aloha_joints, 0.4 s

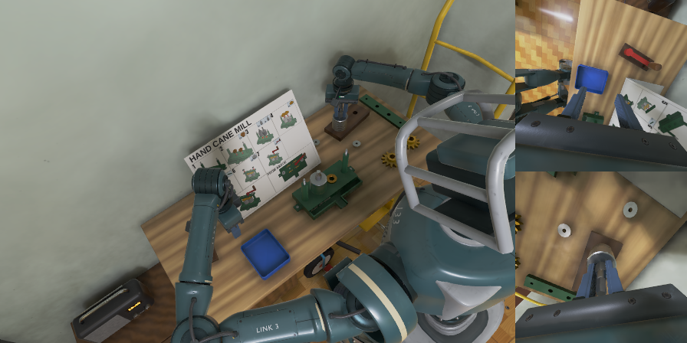R joints 84 31 -86 57 85 -87 -107, 603 -256 97, 0 0 -100, 73 68 0, 18. L joints 110 69 -93 111 -78 103 -46, 399 330 256, 0 0 -100, 100 3 0, 52. Torso joints 377. Base. Camera -23 404 1053, 53 -23 -82, -57 -81 -14
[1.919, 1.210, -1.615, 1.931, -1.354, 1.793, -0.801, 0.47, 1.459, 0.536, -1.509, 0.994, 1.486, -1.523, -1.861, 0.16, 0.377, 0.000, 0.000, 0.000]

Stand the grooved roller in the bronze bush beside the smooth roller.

[1.920, 1.215, -1.614, 1.935, -1.354, 1.793, -0.801, 0.47, 1.500, 0.549, -1.490, 1.045, 1.493, -1.582, -1.827, 0.00, 0.377, 0.000, 0.000, 0.000]
